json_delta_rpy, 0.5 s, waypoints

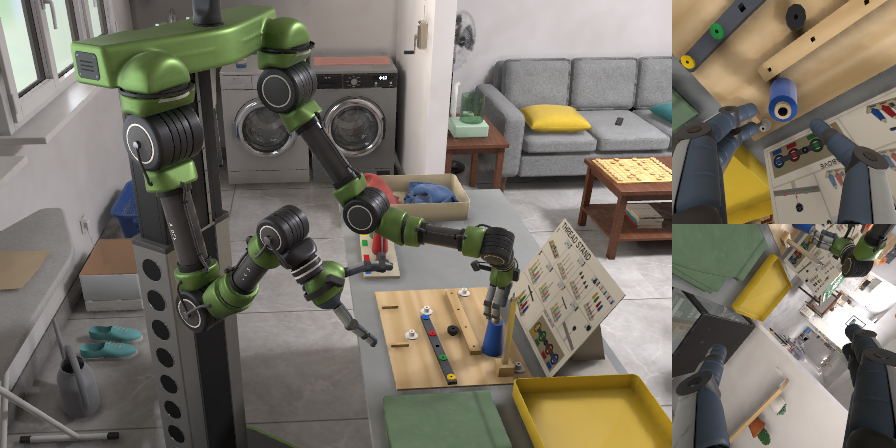R 541 -169 1230, 62 61 -50, -20 73 65, 126, tips 0 -75 146, 12 74 147, -12 74 147. L 646 354 944, 0 0 -100, 6 100 0, 57, tips 0 38 146, 12 -37 146, -12 -36 146. Base. Camera 1007 -1124 1932, -45 77 -45, 87 50 0

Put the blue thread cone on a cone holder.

{"right": {"position": {"x": -0.2, "y": 0.0, "z": 0.1}, "index": {"index_x": 0.0, "index_y": -0.1, "index_z": 0.0}, "middle": {"middle_x": 0.0, "middle_y": -0.1, "middle_z": 0.0}}, "left": {"position": {"x": -1.6, "y": -0.8, "z": -56.6}, "rotation": {"roll": -0.4, "pitch": -0.3, "yaw": 0.0}, "grip": 0.46, "index": {"index_x": 0.0, "index_y": -0.4, "index_z": 0.0}, "middle": {"middle_x": 0.0, "middle_y": -0.4, "middle_z": 0.0}}, "base": {"forward": 0.0, "left": 0.1, "turn_left": 0.0}}
